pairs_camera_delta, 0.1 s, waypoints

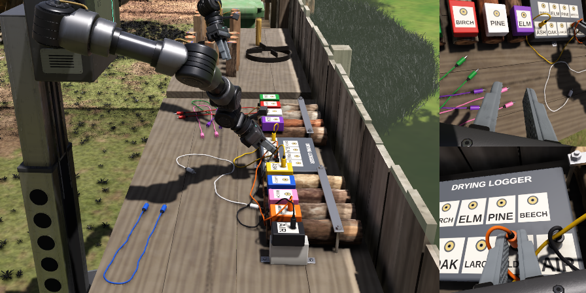R 179 11 1803, 74 56 38, 14 42 -90, 13. L 25 -344 2086, 31 95 -4, -38 9 -92, 27. Base. Camera 1701, 0 -91 -42

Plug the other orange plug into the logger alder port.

R: position x=+1 y=+1 z=+0 rotation rx=+0.0 ry=+0.1 rz=-0.6 grip=-13 | L: position x=+0 y=+0 z=+0 | base forward=+0 left=+0 turn_left=+0.0
